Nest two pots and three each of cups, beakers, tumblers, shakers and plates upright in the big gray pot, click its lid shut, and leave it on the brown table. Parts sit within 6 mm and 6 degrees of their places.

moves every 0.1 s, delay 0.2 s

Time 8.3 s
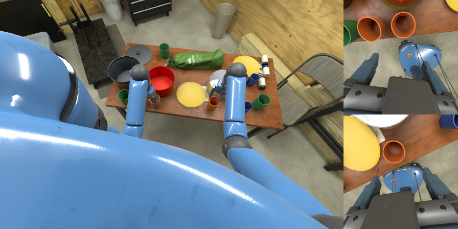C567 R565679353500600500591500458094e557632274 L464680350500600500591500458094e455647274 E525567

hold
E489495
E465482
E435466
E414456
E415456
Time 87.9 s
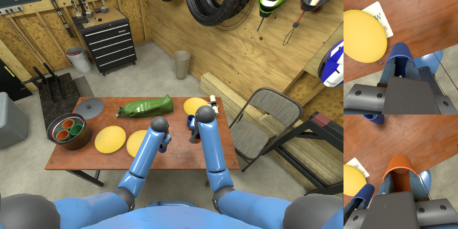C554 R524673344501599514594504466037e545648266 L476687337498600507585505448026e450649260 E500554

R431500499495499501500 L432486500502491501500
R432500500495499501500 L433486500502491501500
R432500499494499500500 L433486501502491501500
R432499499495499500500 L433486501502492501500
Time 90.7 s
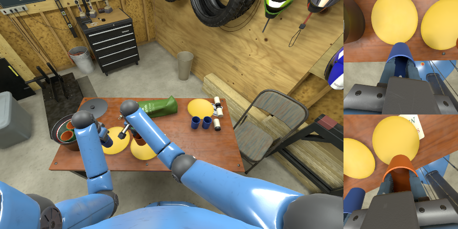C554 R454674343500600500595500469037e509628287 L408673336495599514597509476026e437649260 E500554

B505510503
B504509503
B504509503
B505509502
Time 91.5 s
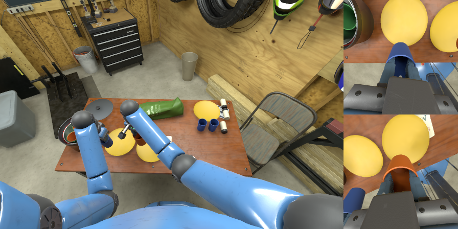C554 R454674343500600500595500469037e510628286 L408673336495599514597509476026e438649260 E500554

B503507502
B503506502
B503505502
B502504502
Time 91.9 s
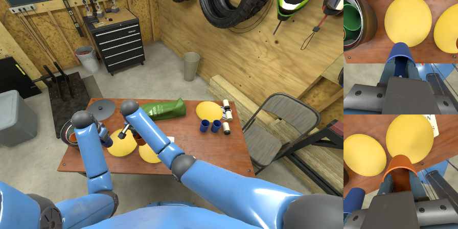C554 R454674343500600500595500469037e510628286 L408673336495599514597508476026e438649260 E500554

B501503501
B501502500
hold
B501502501
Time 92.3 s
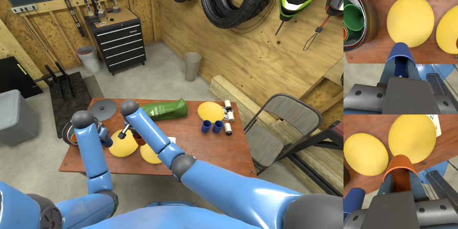C554 R454674343500600500595500469037e509628287 L408673336495599514597508476026e437649260 E500554

B504507503
B508517505
B513527507
B518537510
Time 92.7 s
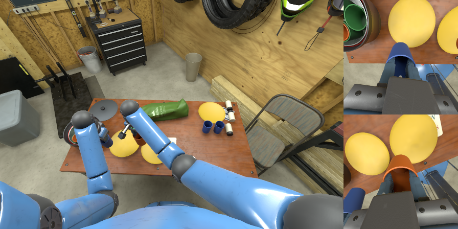C554 R453673343500600500595500469037e509628287 L407672336494599514597509476026e437649261 E500554

B522545513
B525552515
B527555516
B528557517
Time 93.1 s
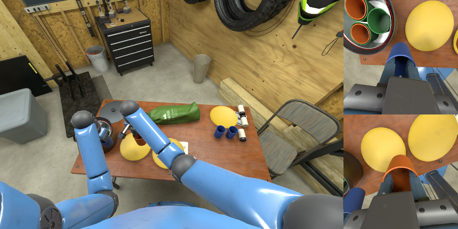C554 R454674343500600500595500469037e509628287 L408673336495599514597509476026e437649260 E500554

B528557517
B527556516
B525552515
B522546513
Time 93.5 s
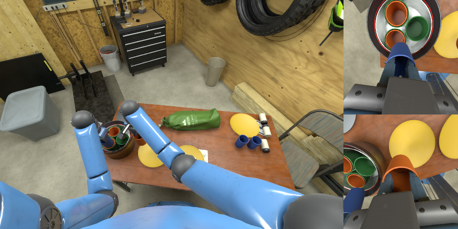C554 R454674343500600500595500469037e509628287 L408673336495599514597508476026e437649260 E500554

B519539512
B515530509
B510520506
R504498498500500501500 B505509503
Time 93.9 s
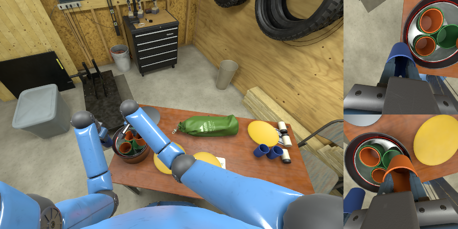C554 R455674343501600500595499469037e511628286 L409673336495599514597508476026e439649260 E500554

hold
hold
hold
hold
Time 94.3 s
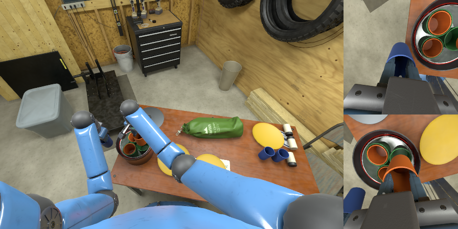C554 R454674343500600500595500469037e510628287 L408673336495599514597508476026e438649260 E500554

hold
hold
hold
hold
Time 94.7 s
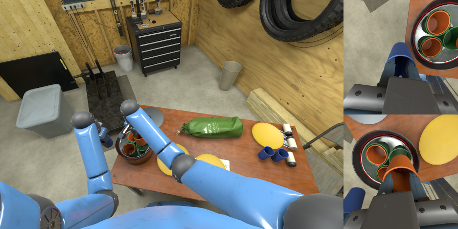C554 R454674343500600500595500469037e510628287 L408673336495599514597508476026e438649260 E500554

hold
hold
hold
hold
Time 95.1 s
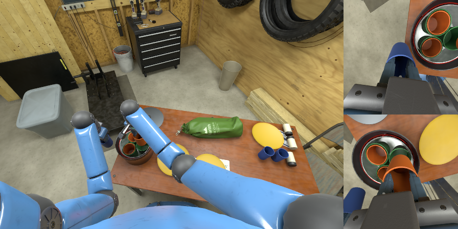C554 R454673343500600500595500469037e509628287 L408673336495599514597509476026e437649261 E500554

R498504500500504500500
R498510500500508500500
R499522500500508500500
R499535500500506500500
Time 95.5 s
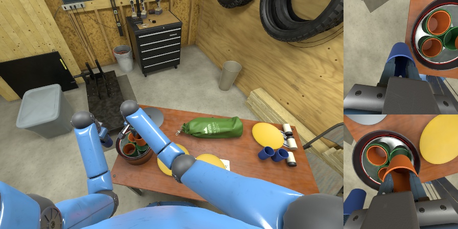C554 R454675343500600500594500465037e510628287 L408673336495599514597508476026e437649260 E500554

R499542500
R499543500
R500542500
R500539499
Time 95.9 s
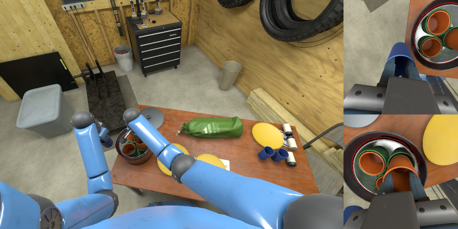C554 R453691343500600500591500458037e509628287 L408673336495599514597509476026e437649261 E500554

R500529499
R500518499501500500492
R500509500
R500504500
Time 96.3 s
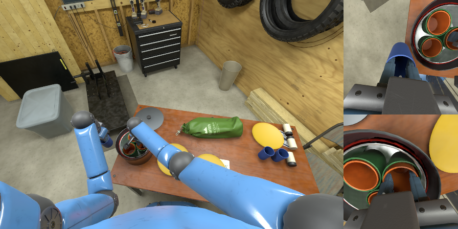C554 R453706343500600500591500458037e507625288 L408673336495599514597509476026e437649260 E500554

R500501500
hold
hold
hold
